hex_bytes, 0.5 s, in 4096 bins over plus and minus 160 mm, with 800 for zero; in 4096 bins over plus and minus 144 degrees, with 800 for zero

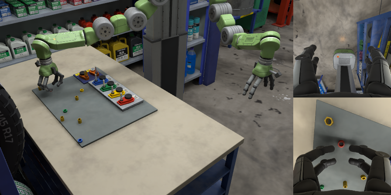R -510 794 1293, 1 100 0, 54 -1 84, 32, tips 18 -24 131, 18 23 131, -18 24 130, -18 -23 131. L 533 749 1176, 0 100 0, -86 0 -51, 126, tips 18 74 147, 18 -74 147, -18 -74 147, -18 74 147. Base. Camera 826, -1 55 83, 100 1 0

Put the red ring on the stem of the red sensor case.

80D7F7819800800800BFC800800800800800800800800800800800800800800800800800800000800800800800800800800800800800800800800800800
